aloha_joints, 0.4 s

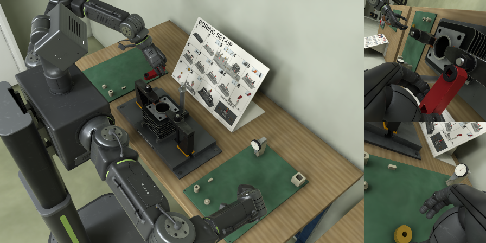R joints 74 100 -99 102 124 -42 -64, 375 -457 65, 0 0 -100, 71 70 0, 44, tips 12 11 104, 20 68 106, 5 68 105, -8 33 55, -18 33 50. L joints 104 56 -101 124 94 -49 -38, 454 106 208, 42 6 -90, 13 98 12, 22, tips 13 -21 104, 20 -56 105, 6 -56 105, -8 -36 47, -18 -35 43. Torso joints 709. Base. Camera -138 -800 1162, 40 51 -76, 79 -61 0
[1.811, 0.970, -1.764, 2.166, 1.640, -0.852, -0.669, 0.28, 0.013, -0.021, 0.104, 0.020, -0.056, 0.105, 0.006, -0.056, 0.105, -0.008, -0.036, 0.047, -0.018, -0.035, 0.043, 1.293, 1.740, -1.720, 1.784, 2.160, -0.738, -1.123, 0.54, 0.012, 0.011, 0.104, 0.020, 0.068, 0.106, 0.005, 0.068, 0.105, -0.008, 0.033, 0.055, -0.018, 0.033, 0.050, 0.709, 0.000, 0.000, 0.000]

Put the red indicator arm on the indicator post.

[1.888, 0.581, -1.744, 2.030, 1.486, -0.901, -0.233, 0.09, 0.014, -0.038, 0.099, 0.019, -0.047, 0.103, 0.005, -0.048, 0.103, -0.008, -0.036, 0.047, -0.018, -0.035, 0.043, 1.294, 1.742, -1.719, 1.786, 2.160, -0.740, -1.122, 0.55, 0.012, 0.011, 0.104, 0.020, 0.068, 0.106, 0.005, 0.068, 0.105, -0.008, 0.033, 0.055, -0.018, 0.033, 0.050, 0.709, 0.000, 0.000, 0.000]
